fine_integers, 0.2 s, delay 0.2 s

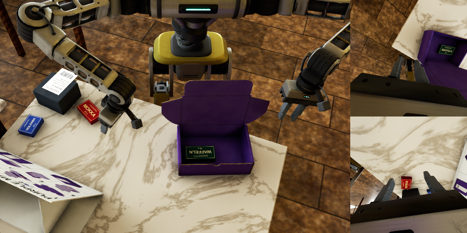R 338 -270 117, -22 -26 -94, 85 -52 -5, 77. L 370 272 183, 8 -17 -98, -2 -98 17, 30. Base. Camera 984 -91 987, -61 2 -80, 1 100 2
33807,-26977,11704,25933,14665,-4885,7729,36994,27174,18280,29645,-123,1266,3034,0,0,0

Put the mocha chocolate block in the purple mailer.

26276,-33896,10025,26647,11546,-6565,7729,36991,27159,18293,29653,-124,1270,3034,-10,-3,1
